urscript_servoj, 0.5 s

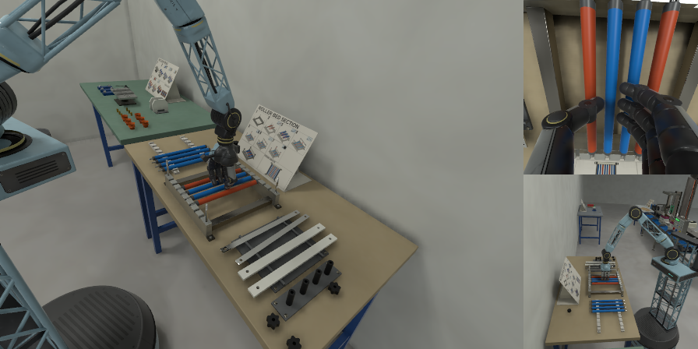R joints 39 46 10 110 -18 25 -84, 586 -317 930, -1 0 -100, 37 93 0, 22, tips 0 -23 175, 30 23 178, 0 22 179, -30 22 178. Torso joints 650. Base. Camera -107 -816 1519, 76 37 -53, 49 -87 10
servoj([0.6852, 0.8023, 0.1828, 1.9260, -0.3212, 0.4448, -1.4613])
rq_move(219)
set_thumb([0.000, -0.023, 0.175])
set_index([0.030, 0.023, 0.178])
set_middle([0.000, 0.022, 0.179])
set_ring([-0.030, 0.022, 0.178])
set_torso([0.650])
set_base([0.000, 0.000, 0.0000])

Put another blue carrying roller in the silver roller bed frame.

servoj([0.6859, 0.8053, 0.1836, 1.9274, -0.3201, 0.4433, -1.4615])
rq_move(248)
set_thumb([0.000, -0.015, 0.176])
set_index([0.030, 0.014, 0.178])
set_middle([0.000, 0.010, 0.178])
set_ring([-0.030, 0.012, 0.178])
set_base([0.000, 0.000, -0.0002])
